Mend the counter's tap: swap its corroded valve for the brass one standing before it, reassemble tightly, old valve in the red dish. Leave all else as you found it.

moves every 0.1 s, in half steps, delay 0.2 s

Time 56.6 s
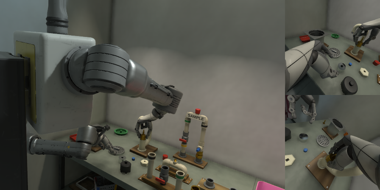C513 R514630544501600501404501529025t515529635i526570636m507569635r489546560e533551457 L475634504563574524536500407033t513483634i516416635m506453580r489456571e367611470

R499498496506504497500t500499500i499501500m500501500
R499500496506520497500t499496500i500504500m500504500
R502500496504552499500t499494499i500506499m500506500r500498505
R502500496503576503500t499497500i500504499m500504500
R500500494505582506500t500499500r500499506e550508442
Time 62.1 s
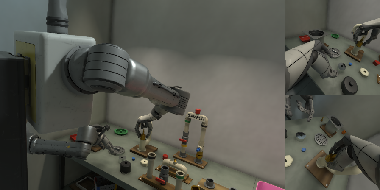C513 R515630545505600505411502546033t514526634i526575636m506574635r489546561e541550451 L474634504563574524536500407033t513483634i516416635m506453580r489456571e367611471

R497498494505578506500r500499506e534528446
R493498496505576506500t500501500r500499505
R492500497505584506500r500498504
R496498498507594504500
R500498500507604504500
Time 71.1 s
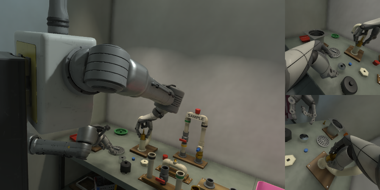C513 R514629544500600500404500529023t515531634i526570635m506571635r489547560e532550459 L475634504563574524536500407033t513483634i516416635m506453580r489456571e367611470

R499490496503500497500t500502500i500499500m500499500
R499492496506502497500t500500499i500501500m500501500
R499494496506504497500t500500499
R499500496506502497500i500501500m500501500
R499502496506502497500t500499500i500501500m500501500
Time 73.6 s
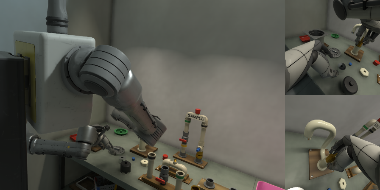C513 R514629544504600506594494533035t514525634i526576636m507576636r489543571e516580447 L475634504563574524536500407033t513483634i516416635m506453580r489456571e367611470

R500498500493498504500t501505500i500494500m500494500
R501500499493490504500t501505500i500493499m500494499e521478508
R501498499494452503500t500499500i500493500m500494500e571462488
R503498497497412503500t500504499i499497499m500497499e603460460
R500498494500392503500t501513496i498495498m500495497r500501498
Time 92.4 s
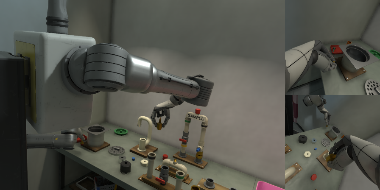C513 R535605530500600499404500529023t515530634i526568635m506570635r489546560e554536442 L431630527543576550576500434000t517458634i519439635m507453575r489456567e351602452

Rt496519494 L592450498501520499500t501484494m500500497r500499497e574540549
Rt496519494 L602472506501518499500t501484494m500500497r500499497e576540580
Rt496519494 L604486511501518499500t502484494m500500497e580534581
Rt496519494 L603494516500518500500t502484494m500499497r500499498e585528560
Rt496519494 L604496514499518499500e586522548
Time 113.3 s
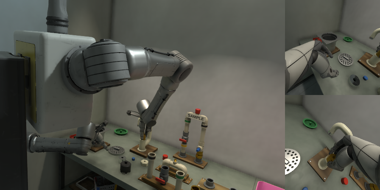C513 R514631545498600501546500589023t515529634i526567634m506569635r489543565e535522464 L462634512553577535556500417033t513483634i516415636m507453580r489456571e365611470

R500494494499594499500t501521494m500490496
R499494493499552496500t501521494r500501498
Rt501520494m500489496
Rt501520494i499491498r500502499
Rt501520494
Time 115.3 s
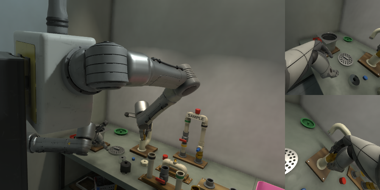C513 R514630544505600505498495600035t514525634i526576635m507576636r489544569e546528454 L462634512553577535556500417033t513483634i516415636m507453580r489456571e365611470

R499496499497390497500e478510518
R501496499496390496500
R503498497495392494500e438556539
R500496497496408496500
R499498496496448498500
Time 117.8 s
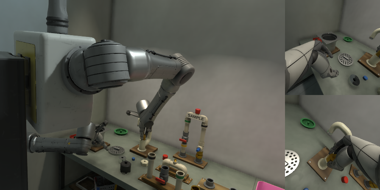C513 R514631544499600501550500586023t515529634i526568635m506569635r489545563e536526462 L462634512553577535556500417033t513483634i516415636m507453580r489456571e365610470

R497494494497586497500t501522493i498491497
R497494494499544496500t501522493r499501499
R499494496500512497500t501521493
Rt501521493
Rt500514496i498494498m500492497
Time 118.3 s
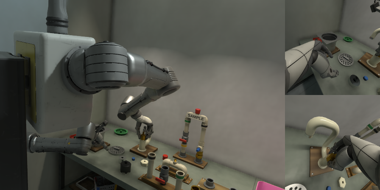C513 R514631544500600500594500533023t515530634i526569635m506570636r489546560e527535467 L462634513553577535556500417033t513483634i516415636m507453580r489456571e365611470

Rt500515496i498493498
Rt500512497i499494499m500493498
R499492496501498499500t500504499i500498499m500498499
R499492496503498497500t500500499i501500500m500500499
R499490496506498497500t500499500
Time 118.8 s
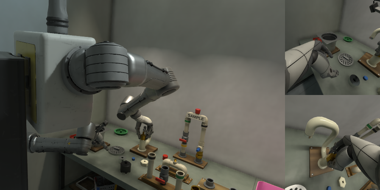C513 R514631544500600500594500534024t515530634i526569636m506570636r488546560e527534467 L462634513553577535556500417033t513483634i516415636m507453580r489456571e365611470

R499490496506498497500i500501500m500500499
R499496496506498497500m500501500
R499502496504490496500t500498500i499503500m500503500
R500502497502452496500t499496500i499506500m500506500r500499503e529484487
R501500499497412494500i499505500r500499506
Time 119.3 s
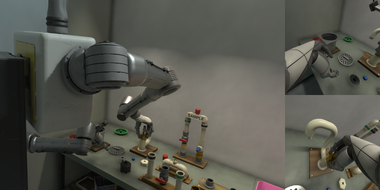C513 R514630544503600505593495536027t515528634i527571636m506572636r488546560e528534466 L462634512553577535556500417033t513483634i516415636m507453580r489456571e365611470

R502498496497394494500t500499500m500502500e574484450
R502498493496390496500r501499506
R502500493496388496500m500499500r501499505e565500444
R499498496496388496500r500499504
R500498497496390496500r500499502
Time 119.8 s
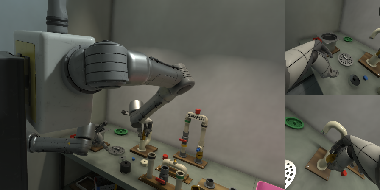C513 R514630544505600505525494597035t514525634i526577636m506577636r489544569e544529456 L462634512553577535556500417033t513483634i516415636m507453580r489456571e365610470

R500496500497390497500
R499498499497390497500
R500498497496390496500e462520530
R500496497496390496500e447548537
R502498496493398496500
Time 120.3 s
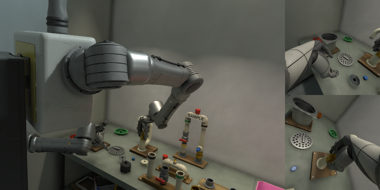C513 R514630544505600506437498578035t514525634i526577636m506577636r489543571e542528457 L462634512553577535556500417033t513483634i516415636m507453580r489456571e365610470

R502496496494436497500
R497494497499476499500i500499500
hold
hold
R500498497497500503500t500501500i500498500m500498500
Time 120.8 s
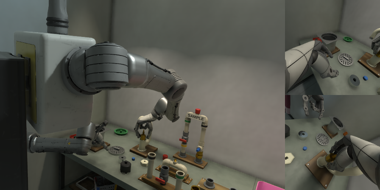C513 R514630544504600506404502529035t514525634i526576636m506577636r489543571e532537463 L462634513553577535556500417033t513483634i516415636m507453580r489456571e365611470

R500500500493502504500t501504500i500495500m500495500e479538501
R500500500491504505500i500494500m500495500
R500500497491508505500t501504500i500494500m500494500
R502500496496536504500t500501500i500499500m500494500e530490482
R502498496500566500500i500498500m500499500
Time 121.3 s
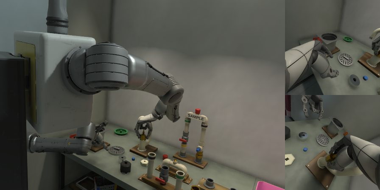C513 R514631544501600501405500531027t515528634i526571636m506572636r489543571e529543463 L462634513553577535556500417033t513483634i516415636m507453580r489456571e365610470

R502494496501584499500t501509498i499495499m500496498r500500499
R499496496501596499500t501517495i498491497m500492496r500500497
R499496499503606500500t502521494i498488496m500489495r500500497
R499494499503610500500t501519494r500500497
R499492499503612500500t502521494i498489497m500489496r500500497
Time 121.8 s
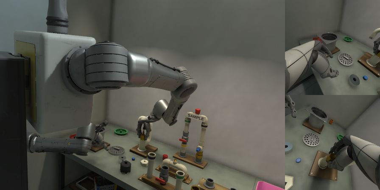C513 R514631544500600499447501585023t515530634i526569636m507570635r489543569e543527456 L462634512553577535556500417033t513483634i516415636m507453580r489456571e365610470

R499492501501612499500t502521494r500500497e461464534
R499494499500612497500t502521494r500501497e474516519
R500494494500612497500t502523493i499492497m499491496r500501497e481560509
R500496494497612497500t502523493r500501497e469572510
R500496494497612497500t502522493
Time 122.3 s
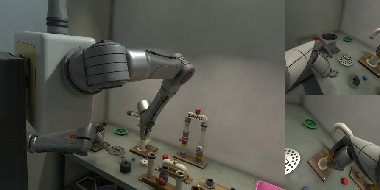C513 R514631545499600501546500589023t515529634i526567635m507569635r489544564e537525462 L462634512553577535556500417033t513483634i516415636m507453580r489456571e365611470

R497496494499594496500t502522493r500501498
R497494494499552496500t502522493e460518519
Rt502521494i498490497r500502499
Rt501520494
Rt501515496i498491498m500491497
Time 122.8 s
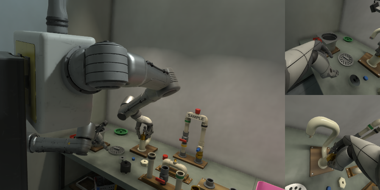C513 R514631544499600500594501534022t515531634i527569635m506570635r489546561e527535467 L462634513553577535556500417033t513483634i516415636m507453580r489456571e365610470

R499494496501500499500t500508498i499495499m500495498
R499492496503498497500t500502500i500499500m500499500r500499500
R499492496504498499500t500500499i500500499m500500499
R499490496506498497500t500500499i500500499m500500499
R500492494504498496500t500499500i500501500m500500499
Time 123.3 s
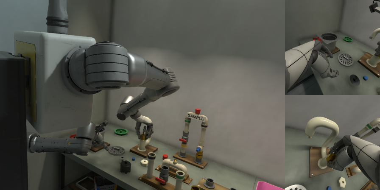C513 R514631544501600501594499534025t515529634i527570636m506571636r489546560e527535467 L462634513553577535556500417033t513483634i516415636m507453580r489456571e365610470

R500498494504498496500m500501500
R500500497504480496500t499496500i500504500m500504500
R500500497502438496500i499506499m500504500r500499504e537476484
R500500497497406494500t500498500i499505500r500499506
R502498496496392496500i499502500m501501500r500499507e572486451
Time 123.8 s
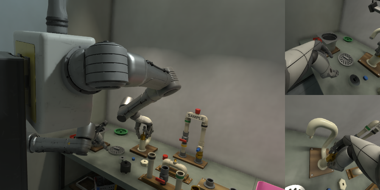C513 R514630544504600506584493554033t514525634i527574635m506575635r489545561e531532465 L462634513553577535556500417033t513483634i516415636m507453580r489456571e365610470

R502498496496390496500r500499506
R500498494496390496500r500499504e551486460
R499498496497390497500r500499503
R500498497497388497500
R503498497496388496500
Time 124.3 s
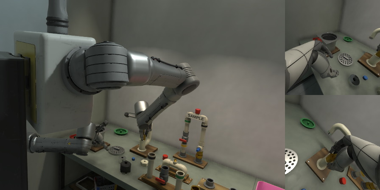C513 R514630544505600505509494599035t514525634i526577635m507576635r489544570e545527454 L462634512553577535556500417033t513483634i516415636m507453580r489456571e365611470

R500496497496388496500e480516516
R500496497496390496500
R503500497495394494500
R500498497494408497500
R497496497496446498500
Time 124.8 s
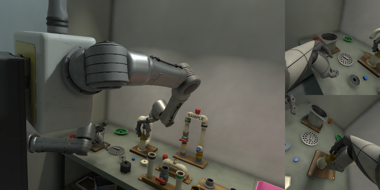C513 R514631544505600506419500558035t514525634i526577635m507576635r489543571e538532459 L462634512553577535556500417033t513483634i516415636m507453580r489456571e365610470

hold
hold
hold
R500498497499502501500t500502500i500498500m500497500e496520498
R499498499496502504500t501504500i500495500m500495500e489528497
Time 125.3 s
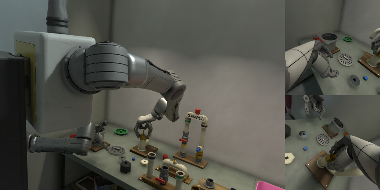C513 R514630544504600505404502528035t514525634i526577635m507576635r489543571e532537463 L462634512553577535556500417033t513483634i516415636m507453580r489456571e365610470

R499498499496502504500m500495500e486526502
R499498499496502504500t501504500i500495500m500495500e483524500
R500498497496502504500t500499500i500495500m500499500e482528501
R502500496494508503500i500495500e490522495
R502502496496538501500t501509498i499497499m500495498e539494474
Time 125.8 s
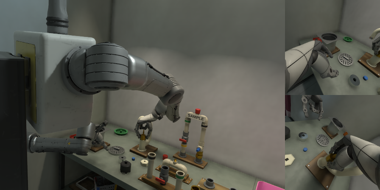C513 R514631544501600502405500530026t515528634i526571635m507571636r489543571e529543463 L462634513553577535556500417033t513483634i516415636m507453580r489456571e365610470

R502500496500566500500t503526492i498489496m499487495r500501497
R503494497503584500500t505540484i497481493m499479491r500500497
R500494497501598499500t505542480i497479491m498477489r500500497
R500492497501586499500t505542480i496478491m498476488r500500497
R500492497503546500500t505541480r500500497
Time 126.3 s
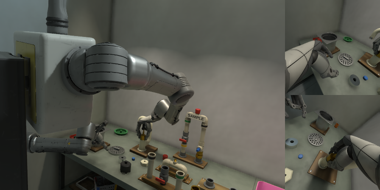C513 R514631544500600499440501580021t515532634i527568635m506570635r489543568e543533455 L462634512553577535556500417033t513483634i516415636m507453580r489456571e365611470

Rt505541481m502479490r500500497
Rt504541480i496477491r500501497
Rt504541480r500501497
R499494499500520500500t504541480r500501497
R497494500500564500500t504541480
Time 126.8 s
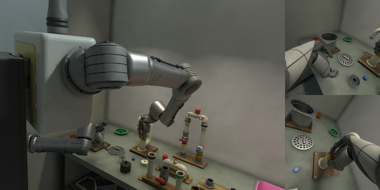C513 R514631544500600500457500590020t516532634i525569635m502567635r489544564e544529455 L462634513553577535556500417033t513483634i516415636m507453580r489456571e365611470

R496492501500598500500t503541480r500501498
R497492503500610500500t503541480e422430563
R501492499500592497500t503541480r500502499e445470541
R502494496499548496500t505543479i497479491
R502494496t505542479
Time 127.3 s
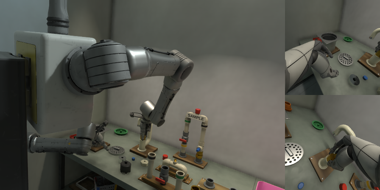C513 R514631544498600500526500596020t515531634i525568635m502567635r489546560e532515466 L462634512553577535556500417033t513483634i516415636m507453580r489456571e365611470

Rt505542480
Rt505542480
R501492499500520500500t505542480e496506504
R501492501500564500500t505542480e494536503
R501492499500598500500t505542480e492568500
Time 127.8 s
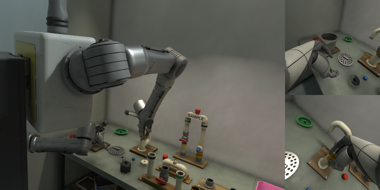C513 R514631544500600500540500592020t515531634i525568635m503567635r489547560e531515467 L462634513553577535556500417033t513483634i516415636m507453580r489456571e365611470

R503492497500610500500t505543479e470578512
R502494496499592499500t505542479e454554519
R500492494499548499500t505542479
Rt505542480
Rt505542480
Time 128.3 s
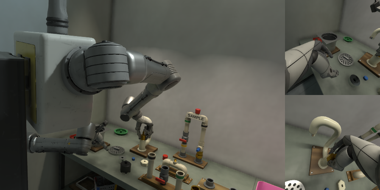C513 R514631544499600500594501535020t515532634i525568635m503567635r489547560e524530469 L462634513553577535556500417033t513483634i516415636m507453580r489456571e365610470

Rt505542480
R502492496501500499500t502525492i498487496m502488495
R500490494503498497500t500502500i500499500m500499500
R500488494504496496500t500499500i500501500m500501500
R500490494506496497500
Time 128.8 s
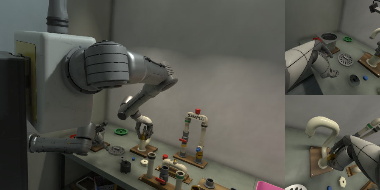C513 R514631544500600501594499534022t515530634i526569636m503568636r489547560e524530469 L462634513553577535556500417033t513483634i516415636m507453580r489456571e365610470

R500492494506498497500t500500499i499500499m500500499
R499498496504498496500i500500499m500501499e503512497
R500502497504476496500t500498499i500504500m499504500e523516486
R500500497502434496500t499495500i500507500m501507501r500498505
R500498497497402494500i500506500m503506500r500497507e557462468
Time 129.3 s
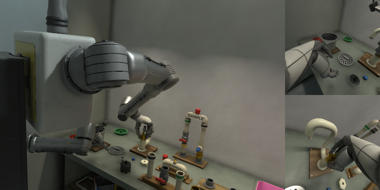C513 R514630544504600505593495537026t515528634i526571635m502569635r489547560e527530468 L462634512553577535556500417033t513483634i516415636m507453580r489456571e365611470

R500498494496390496500t500498501i500501500r500497507
R499500496496388496500t500501500m503501500r500499506e556474461
R496500496496388496500t500502500
R497498497496388496500
R500500494496388496500r500500501
